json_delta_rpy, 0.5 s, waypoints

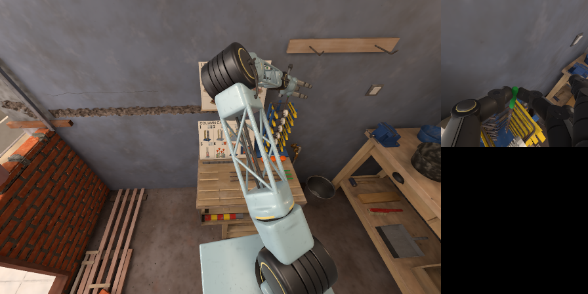R 909 -382 546, 58 -66 -48, -73 -68 6, 3, tips 0 -14 174, 30 99 175, 0 12 177, -30 99 175. Base. Camera 19 191 1078, 67 -11 -74, -16 -99 0

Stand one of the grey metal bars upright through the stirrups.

{"arm": {"position": {"x": 13.2, "y": -14.7, "z": -45.3}, "rotation": {"roll": 1.8, "pitch": 1.6, "yaw": -0.1}, "grip": 0.00, "thumb": {"thumb_x": 0.0, "thumb_y": 28.2, "thumb_z": -16.5}, "index": {"index_x": 0.0, "index_y": -0.3, "index_z": 0.2}, "middle": {"middle_x": 0.0, "middle_y": -44.1, "middle_z": -29.9}, "ring": {"ring_x": 0.0, "ring_y": -0.3, "ring_z": 0.2}}}
